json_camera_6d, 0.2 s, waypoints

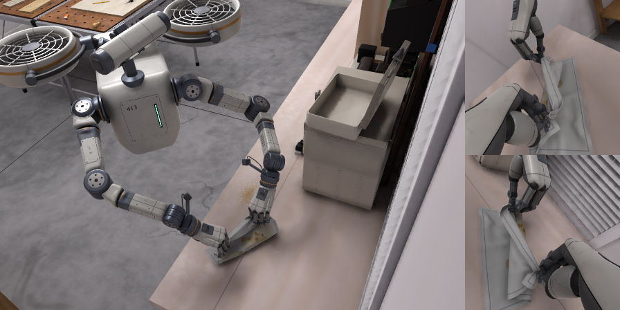R -44 315 1314, 18 73 66, 98 -7 -19, 0, tips 17 53 119, 18 62 127, 4 50 121, -12 52 122, -28 54 109. L 93 225 1392, 8 72 69, 50 -63 60, 0, tips 17 -46 121, 21 -61 126, 3 -58 125, -12 -54 122, -28 -55 109. Camera 1207, -9 -72 -69
{"right": {"position": [-0.044, 0.315, 1.314], "rotation": [0.093, -0.683, 0.725, 0.980, -0.066, -0.188], "gripper": 0.000, "thumb": [0.017, 0.053, 0.119], "index": [0.018, 0.062, 0.127], "middle": [0.004, 0.050, 0.121], "ring": [-0.012, 0.052, 0.122], "little": [-0.028, 0.054, 0.109]}, "left": {"position": [0.093, 0.225, 1.392], "rotation": [-0.863, -0.294, 0.410, 0.498, -0.626, 0.600], "gripper": 0.000, "thumb": [0.017, -0.046, 0.121], "index": [0.021, -0.061, 0.126], "middle": [0.003, -0.058, 0.125], "ring": [-0.012, -0.054, 0.122], "little": [-0.028, -0.055, 0.109]}}

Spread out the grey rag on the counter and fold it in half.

{"right": {"position": [-0.029, 0.327, 1.297], "rotation": [0.214, -0.674, 0.707, 0.949, -0.027, -0.314], "gripper": 0.000, "thumb": [0.019, 0.071, 0.109], "index": [0.020, 0.039, 0.118], "middle": [0.004, 0.051, 0.121], "ring": [-0.012, 0.052, 0.122], "little": [-0.028, 0.054, 0.109]}, "left": {"position": [0.106, 0.233, 1.372], "rotation": [-0.895, -0.244, 0.372, 0.438, -0.628, 0.643], "gripper": 0.000, "thumb": [0.019, -0.069, 0.109], "index": [0.020, -0.042, 0.118], "middle": [0.004, -0.049, 0.121], "ring": [-0.012, -0.054, 0.122], "little": [-0.027, -0.055, 0.109]}}
